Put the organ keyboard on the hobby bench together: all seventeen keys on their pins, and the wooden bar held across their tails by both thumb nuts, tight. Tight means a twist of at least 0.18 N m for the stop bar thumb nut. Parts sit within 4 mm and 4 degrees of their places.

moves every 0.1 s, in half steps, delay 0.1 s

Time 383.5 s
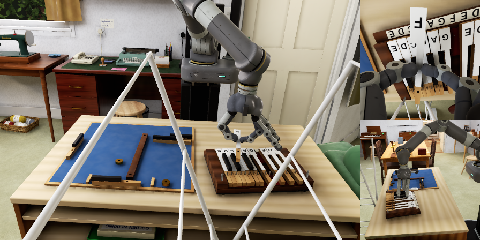C525 R559613470497600500599503485005t500484658i530626655m500512660r470626656e512506547

R584514469500472500500
R564524478500478500500
R539522487498486499500
R516516494498494499500
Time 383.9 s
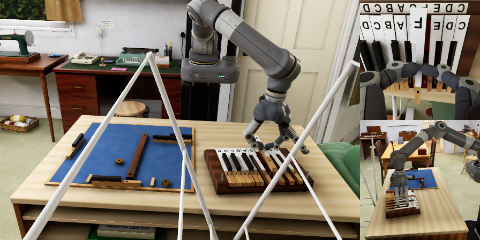C525 R578616464496600501600504507005t500484658i530626655m500512660r470626656e526515539

R503508497
hold
hold
hold
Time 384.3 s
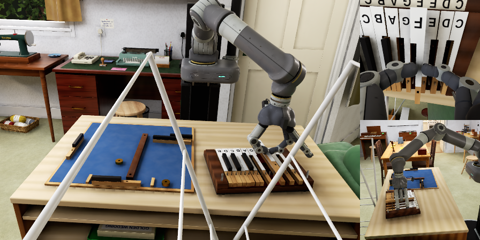C525 R580619463496600500599504509005t500484658i530626655m500512660r470626656e528517538

hold
hold
R500502500499500502500
R500504500500498504500
R500508500
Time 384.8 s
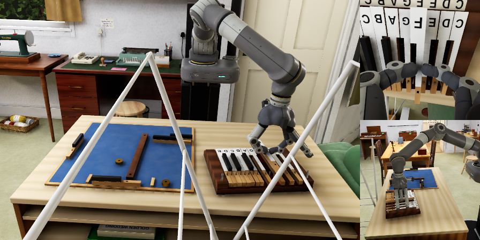C525 R580619463496600500599504509005t500484658i530626655m500512660r470626656e528517538

R500514500
R499518502
R499520502
R500520500
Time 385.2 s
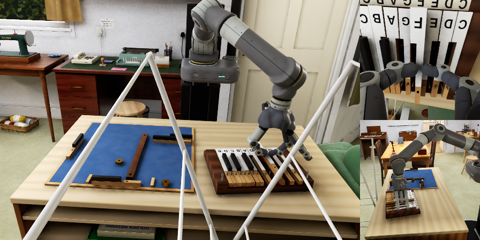C525 R580622463495600500599505510005t500484658i530626655m500512660r470626656e529518537

R500518500
R500514500
R500510500
hold
